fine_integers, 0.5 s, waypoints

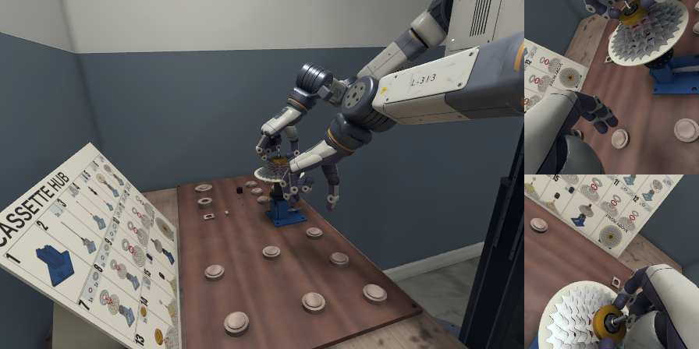R 540 11 997, 0 1 -100, 93 36 0, 20, tips 17 22 107, 17 71 108, 6 43 65, -9 40 59, -21 41 53. L 462 178 963, 0 0 -100, -91 42 0, 61, tips 15 -8 124, 24 -85 125, 6 -85 125, -10 -40 66, -21 -39 60. Base. Camera 488 693 1210, 13 -93 -34, -99 -13 -5
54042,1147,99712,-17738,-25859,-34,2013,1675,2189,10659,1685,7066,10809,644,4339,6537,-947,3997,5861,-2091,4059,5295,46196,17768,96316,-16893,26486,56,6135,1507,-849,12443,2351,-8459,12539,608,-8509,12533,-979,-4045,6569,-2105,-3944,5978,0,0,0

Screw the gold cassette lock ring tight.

53875,1171,99602,-27247,-15507,-70,541,1716,2776,10540,1813,6305,10569,645,4442,6330,-954,4077,5738,-2111,4151,5122,46185,17765,96322,-16892,26486,53,6240,1521,-792,12445,2348,-8476,12539,602,-8486,12562,-988,-4053,6501,-2081,-3945,5996,2,-9,-1
